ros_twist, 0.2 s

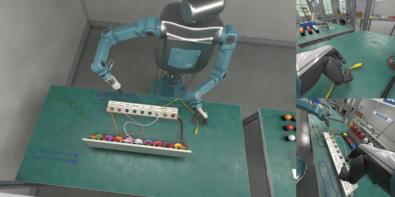R 369 -404 190, -16 20 -97, 77 64 1, 9, tips 17 30 106, 18 64 108, 6 44 74. L 508 165 37, 57 -18 -80, -29 -96 0, 10, tips 17 -29 106, 17 -65 108, 6 -43 74. Base. Camera 925 -192 1293, -42 -1 -91, -11 99 3

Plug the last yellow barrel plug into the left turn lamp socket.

right_twist: {linear: {x: 0.000, y: 0.000, z: 0.000}, angular: {x: 0.00, y: 0.00, z: 0.00}}
right_gripper: {position: 0.009}
right_thumb: {thumb_x: 0.000, thumb_y: 0.000, thumb_z: 0.000}
right_index: {index_x: 0.000, index_y: 0.000, index_z: 0.000}
right_middle: {middle_x: 0.000, middle_y: 0.000, middle_z: 0.000}
left_twist: {linear: {x: 0.026, y: 0.018, z: -0.041}, angular: {x: 0.00, y: 0.00, z: 0.00}}
left_gripper: {position: 0.010}
left_thumb: {thumb_x: 0.000, thumb_y: 0.000, thumb_z: 0.000}
left_index: {index_x: 0.000, index_y: 0.000, index_z: 0.000}
left_middle: {middle_x: 0.000, middle_y: 0.000, middle_z: 0.000}
cmd_vel: {linear: {x: 0.000, y: 0.000}, angular: {z: 0.00}}
